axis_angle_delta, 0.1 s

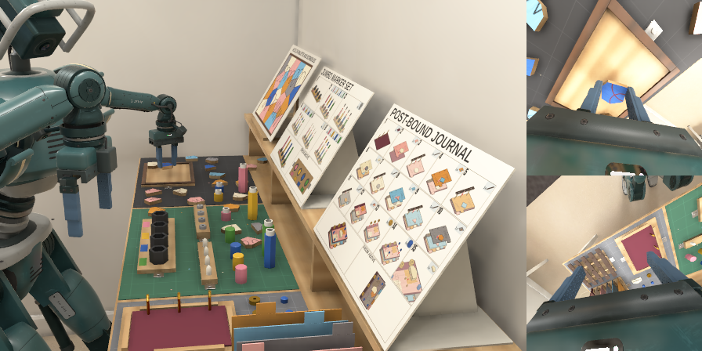R 311 -332 289, 1 0 -100, 0 100 0, 110. L 131 702 53, -1 0 -100, -75 -66 1, 42. Base. Camera 691 -1165 652, -11 94 -31, 99 12 2

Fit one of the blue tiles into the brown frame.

right position: 0.0 0.0 0.0
left position: -2.2 3.9 -0.5; rotation: 0.14 0.03 -0.99 3.8; gripper: 3.6
